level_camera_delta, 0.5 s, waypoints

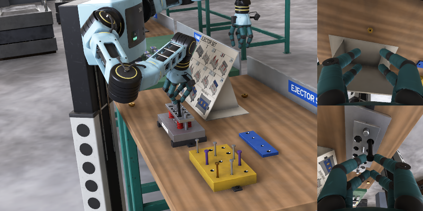R 19 538 1572, -16 94 29, -87 0 -49, 10, tips 18 -13 131, 19 14 130, -19 6 128, -19 -6 128. L 319 450 1962, -8 100 -3, 41 0 -91, 36, tips 19 26 131, 19 -26 131, -19 -26 131, -19 26 131. Base. Camera 1521, -3 34 94, 100 8 0

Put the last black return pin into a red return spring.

R499515500501501501490t500510496i500484493m500492496r500508496 L500500500500500500501t500500500i500499500m500500500r500500500 B500501500
